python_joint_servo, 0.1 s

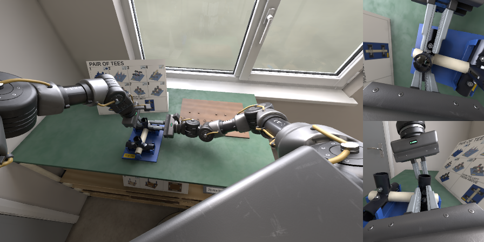R joints 49 37 -99 84 30 16 -135, 589 -83 82, 53 85 0, 82 -51 27, 15. L joints 95 -6 -125 67 -44 10 -133, 620 -34 83, 17 -20 -96, -82 51 -26, 8. Torso joints 765. Base. Camera 120 -32 655, 57 -27 -77, -43 -90 0
right.servo_j([0.864, 0.639, -1.732, 1.465, 0.528, 0.276, -2.352])
right.gripper.move(0.015)
left.servo_j([1.650, -0.099, -2.178, 1.163, -0.775, 0.175, -2.325])
left.gripper.move(0.008)
torso.move(0.765)
base.move(0.000, 0.000, 0.000)

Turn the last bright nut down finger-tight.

right.servo_j([0.796, 0.643, -1.595, 1.460, 0.428, 0.312, -1.862])
right.gripper.move(0.010)
left.servo_j([1.651, -0.099, -2.177, 1.165, -0.774, 0.176, -2.325])
left.gripper.move(0.000)
